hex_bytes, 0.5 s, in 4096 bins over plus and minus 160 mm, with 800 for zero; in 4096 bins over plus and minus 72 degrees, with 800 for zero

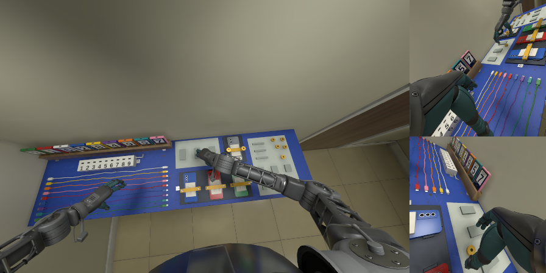R 0 794 161, 0 100 -1, -75 1 66, 78, tips 15 2 125, 24 94 126, 6 95 125, -10 40 66. L -423 708 -27, 0 100 0, -44 0 -90, 96, tips 15 12 123, 21 -106 124, 4 -106 125, -13 -107 122. Base. Head -9 69. Camera 863, 0 93 36, 100 0 0

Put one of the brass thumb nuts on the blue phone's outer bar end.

7998167EF7F98009D991E8018BE8047FF73B8017FF736800800800800800800800800800800000800800800800800800800800800800800800800800800800800
